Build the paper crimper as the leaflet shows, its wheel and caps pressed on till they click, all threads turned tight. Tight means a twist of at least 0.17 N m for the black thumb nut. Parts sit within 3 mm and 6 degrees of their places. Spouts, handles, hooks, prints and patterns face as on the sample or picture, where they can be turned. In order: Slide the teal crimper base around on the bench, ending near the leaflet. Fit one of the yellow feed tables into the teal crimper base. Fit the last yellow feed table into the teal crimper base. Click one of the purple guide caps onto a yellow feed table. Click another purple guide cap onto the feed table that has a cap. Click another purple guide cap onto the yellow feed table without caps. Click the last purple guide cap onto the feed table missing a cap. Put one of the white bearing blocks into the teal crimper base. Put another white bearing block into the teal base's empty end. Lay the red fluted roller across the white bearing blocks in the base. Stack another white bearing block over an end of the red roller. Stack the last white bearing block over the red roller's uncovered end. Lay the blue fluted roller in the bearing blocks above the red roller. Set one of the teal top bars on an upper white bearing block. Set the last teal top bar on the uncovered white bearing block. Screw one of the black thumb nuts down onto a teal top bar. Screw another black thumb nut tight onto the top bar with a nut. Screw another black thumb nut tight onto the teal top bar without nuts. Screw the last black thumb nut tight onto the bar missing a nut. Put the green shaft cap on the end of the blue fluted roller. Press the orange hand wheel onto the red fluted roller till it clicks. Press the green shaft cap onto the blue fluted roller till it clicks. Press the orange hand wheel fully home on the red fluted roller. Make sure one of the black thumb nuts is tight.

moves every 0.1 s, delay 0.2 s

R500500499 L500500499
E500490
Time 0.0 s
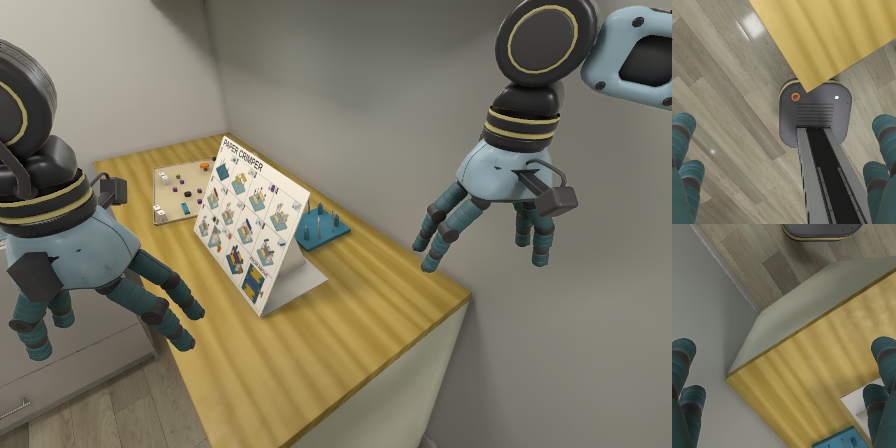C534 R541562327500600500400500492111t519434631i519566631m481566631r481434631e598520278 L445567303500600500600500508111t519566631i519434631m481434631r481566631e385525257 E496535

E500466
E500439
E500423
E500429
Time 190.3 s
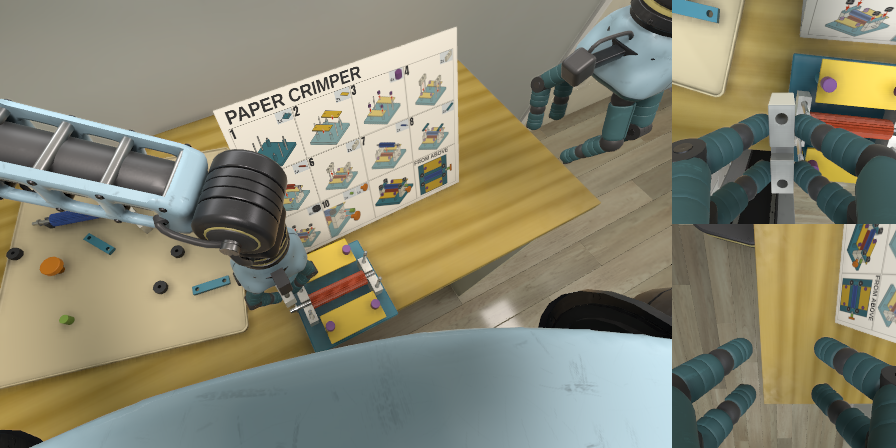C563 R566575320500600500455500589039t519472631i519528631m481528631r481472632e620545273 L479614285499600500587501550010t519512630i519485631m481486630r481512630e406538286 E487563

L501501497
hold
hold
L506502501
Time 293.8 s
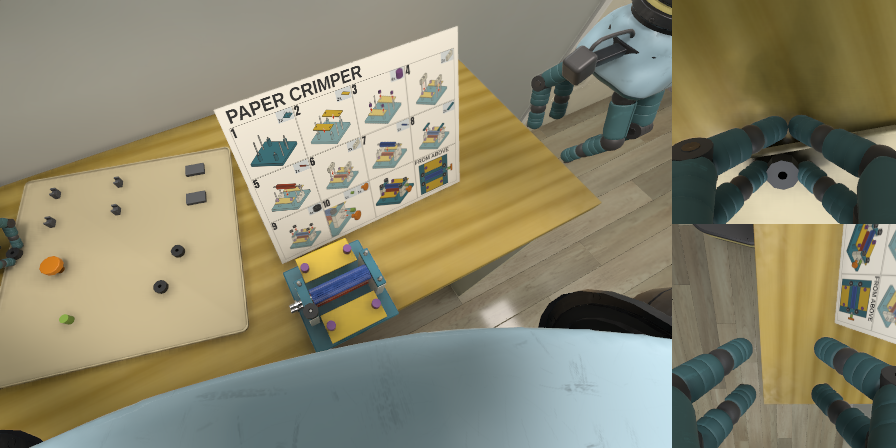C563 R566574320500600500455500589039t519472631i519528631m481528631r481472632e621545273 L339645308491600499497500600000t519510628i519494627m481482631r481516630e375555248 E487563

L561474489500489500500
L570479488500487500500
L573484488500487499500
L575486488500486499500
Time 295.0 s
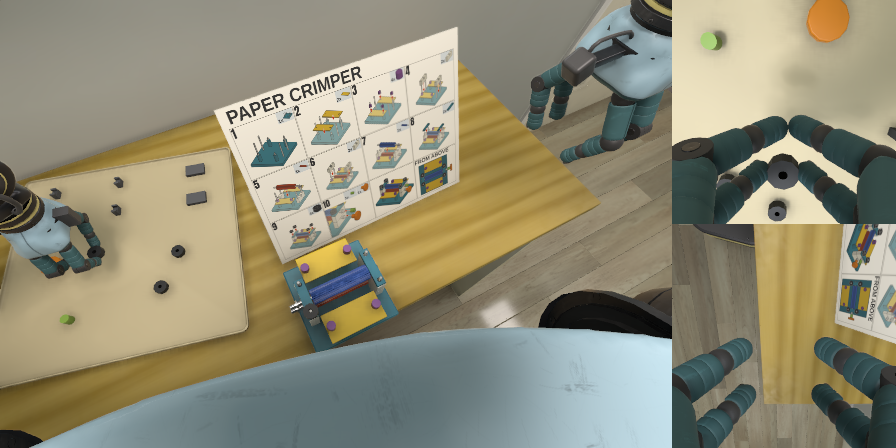C563 R566574320500600500455500589039t519472631i519528631m481528631r481472632e621545273 L394627301492600498463499593000t519510628i519494627m481483631r481517630e372547235 E487563

L575488487499487499500
L575488486500486499500
L575488486500486499500
L575488486500486499500e526491554
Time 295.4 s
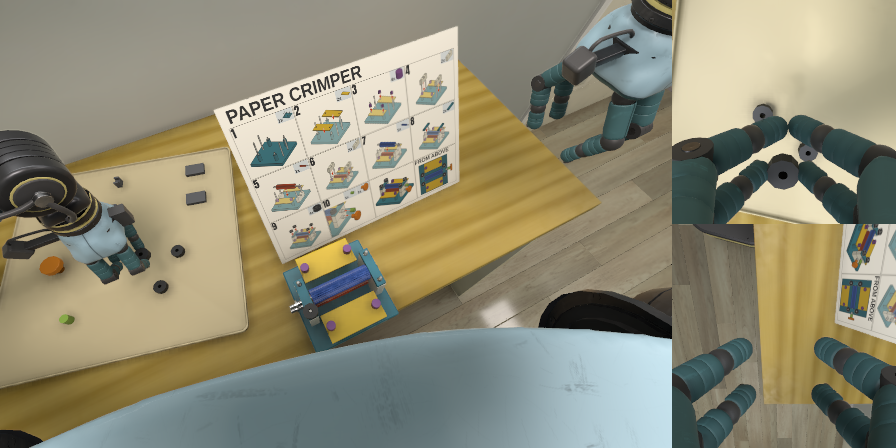C563 R566574320500600500455500589039t519472631i519528631m481528631r481472632e620545273 L417623297492600496450499587000t519510628i519494627m481483631r481517630e374544245 E487563

L575488486499487499500
L575488486499487499500
L575488487499487499500
L576488487500486499500
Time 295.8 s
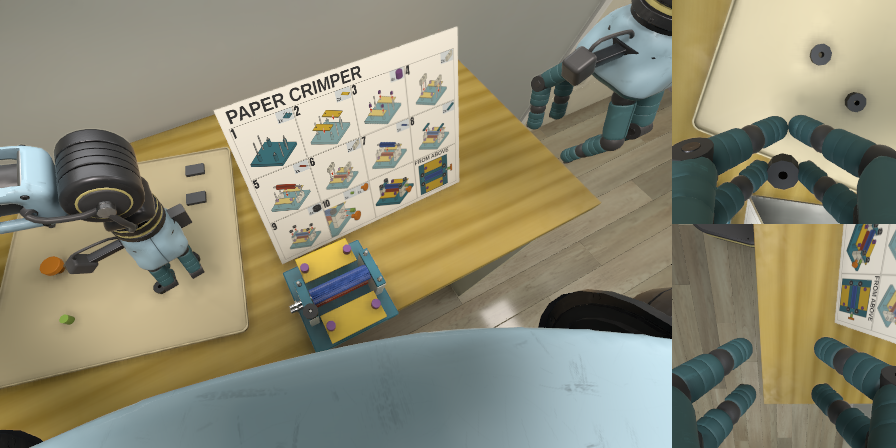C563 R566574320501600500455500589039t519472631i519528631m481528631r481472632e620545273 L440620294493600496438499579000t519510628i519494627m481483631r481517630e380542261 E487563

L576490487500486499500e555497551
L574493486500487499500
L563503488500488498500
L548511490500490498500
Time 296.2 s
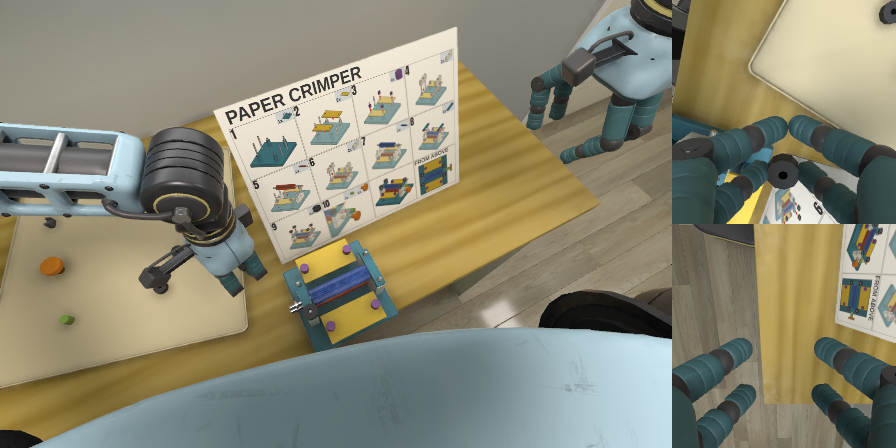C563 R566574320501600500455500589039t519472631i519528631m481528631r481472632e620545273 L463616290493600494428499569000t519510628i519494627m481483631r481517630e395541278 E487563

L530513493500493498500
L516510495
L507505497
hold
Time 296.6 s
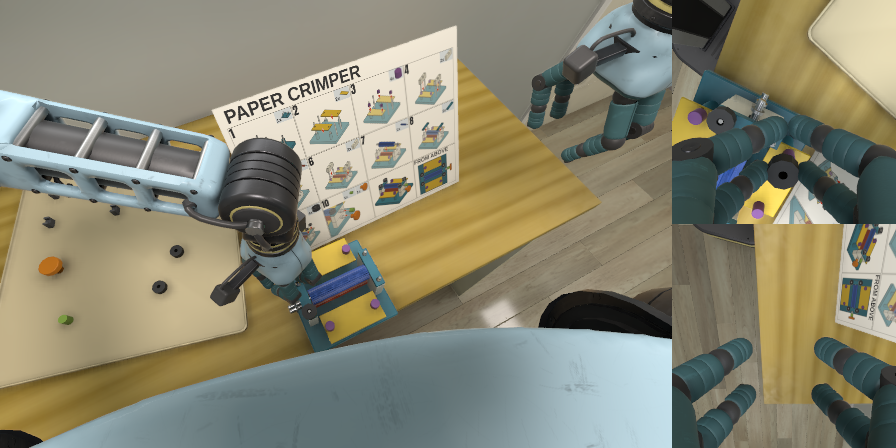C563 R566574320500600500455500589039t519472631i519528631m481528631r481472632e620545273 L479617288494600494420499560000t519510628i519494627m481483631r481517630e409542287 E487563

hold
hold
hold
hold
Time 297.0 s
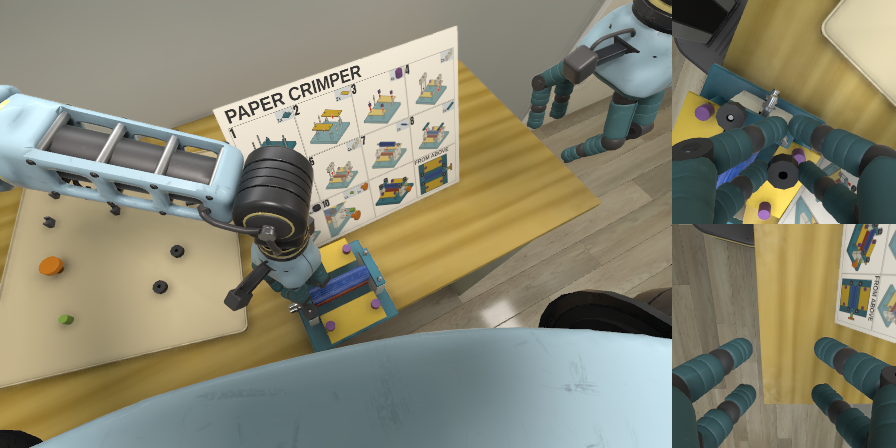C563 R566574320500600500455500589039t519472631i519528631m481528631r481472632e620545273 L481619287495600493419500559000t519510628i519494627m481483631r481517630e411543288 E487563

hold
hold
L498500498
hold
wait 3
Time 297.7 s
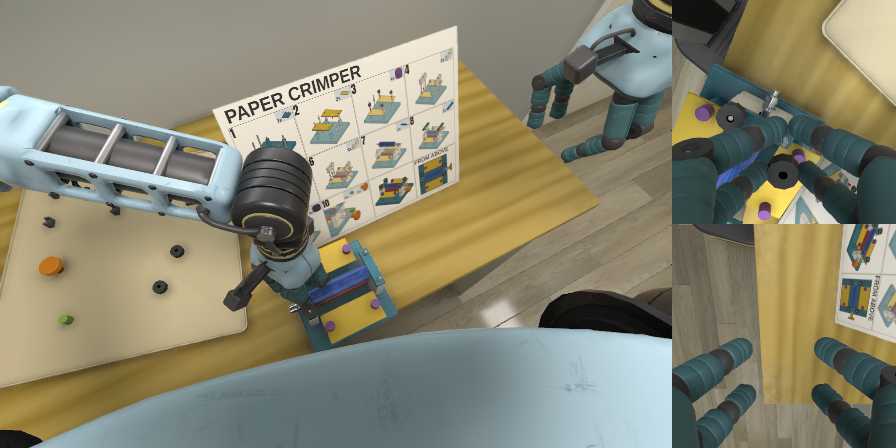C563 R566574320500600500455500589039t519472631i519528631m481528631r481472632e620545273 L481619287495600493419500559000t519510628i519494627m481483631r481517630e410543288 E487563

L496502496499500500500
L494504494498500500500
L494507494
L496510495
L498510497
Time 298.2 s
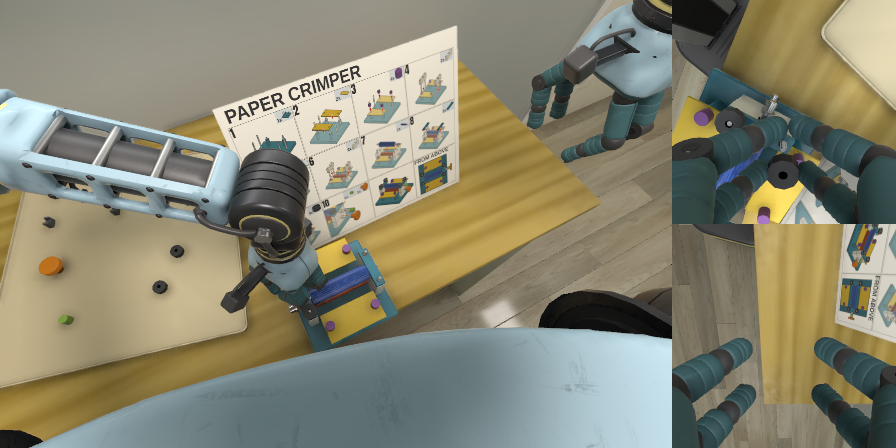C563 R566574320500600500455500589039t519472631i519528631m481528631r481472632e620545273 L480620286495600492419501559000t519510628i519494627m481483631r481517630e410543288 E487563

L499509499
L499508499
L499508499
L499508499
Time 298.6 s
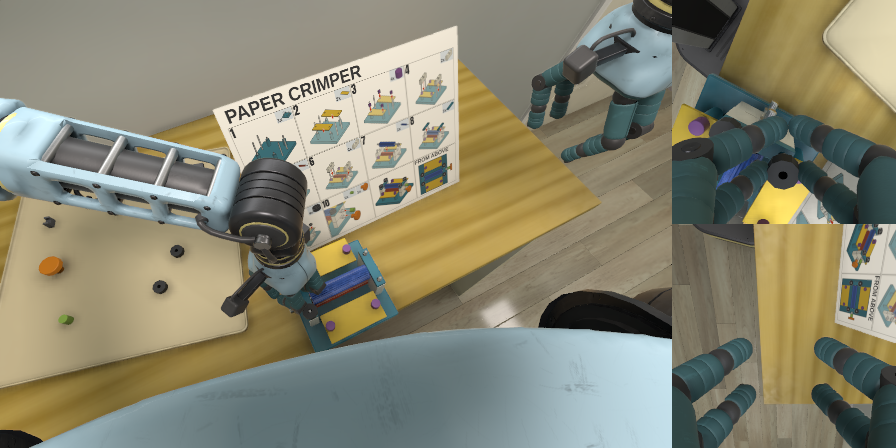C563 R566574320500600500455500589039t519472631i519528631m481528631r481472632e620545273 L480623286495600492419501559000t519510628i519494627m481483631r481517630e409545288 E487563

L499508499
L499506499
L499504499
hold
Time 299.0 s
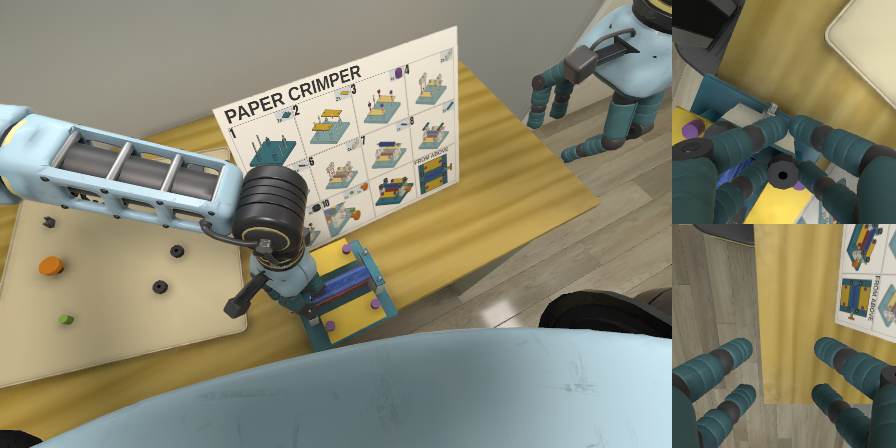C563 R566574320500600500455500589039t519472631i519528631m481528631r481472632e620545273 L480625286495600492419501559000t519510628i519494627m481482631r481516630e410546288 E487563

hold
L497501501500522500500t500499500i500501500m500514495r500488496
L495501504500545500500t500498499i500503499m500516494r500487495
L494501507500565500500r500486495e507491503
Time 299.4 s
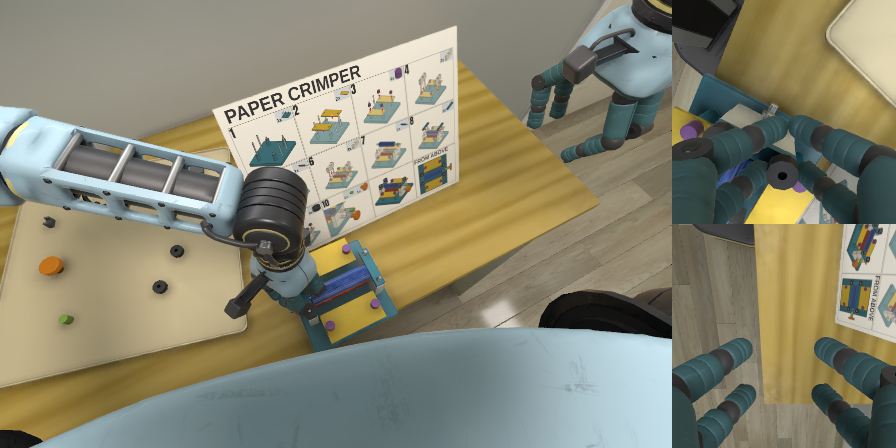C563 R566574320500600500455500589039t519472631i519528631m481528631r481472632e620545273 L480626286495600492419501559000t519510628i519494627m481482631r481516630e410547288 E487563

Re500499500 L495500509500574500500
L497500510500577500500
L499501510500577500500t500505502i500493503m500507498r500495499
L501500510500577500500t500507503i500491504m500504499r500498500e507489502
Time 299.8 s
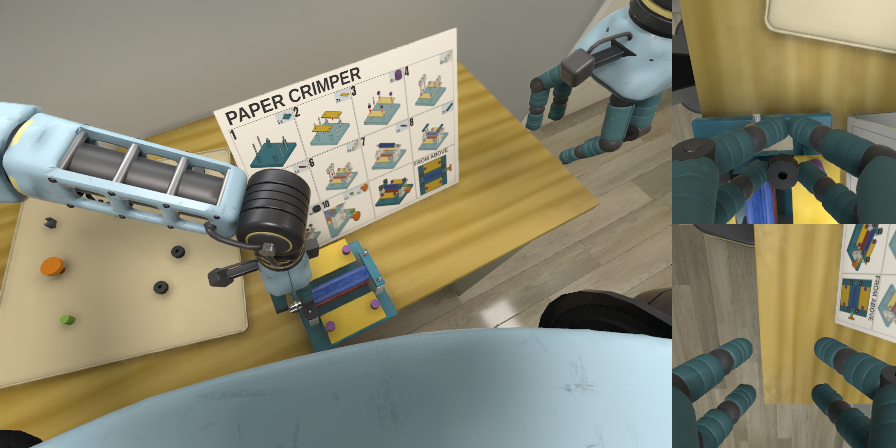C563 R566575320500600500455500589039t519472631i519528631m481528631r481472632e620545273 L478627288492600496472501596000t519509628i519496626m481483631r481516630e411546289 E487563

L503500509500577500500t500504502i500494502m500506498r500495499
L505500508500578500500t500497499i500503498m500513495r500489496
L507500506500578500500t500493497i500509496m500516494r500485494
L508500504501578500500
